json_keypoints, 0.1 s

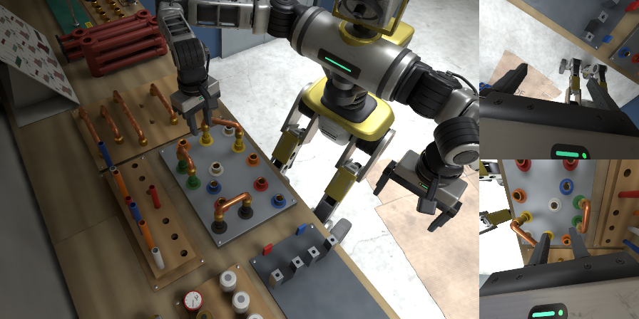R 411 -181 982, 0 10 -99, 100 -6 -1, 36. L 320 310 1043, 0 0 -100, 0 -100 0, 110. Base. Camera 827 283 1682, -46 -37 -81, -66 75 4
{"right": {"points": [412.1, -193.7, 1101.1, 383.4, -179.5, 982.1, 439.6, -183.2, 981.4]}, "left": {"points": [319.9, 310.0, 1163.2, 320.0, 245.0, 1043.2, 319.9, 375.0, 1043.2]}, "base": [0.0, 0.0, 0.000]}

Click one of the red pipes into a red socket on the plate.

{"right": {"points": [436.4, -192.9, 1103.7, 411.7, -171.5, 984.9, 466.7, -183.9, 984.6]}, "left": {"points": [319.9, 310.0, 1163.3, 320.0, 245.0, 1043.3, 319.9, 375.0, 1043.3]}, "base": [-0.1, -0.1, 0.000]}
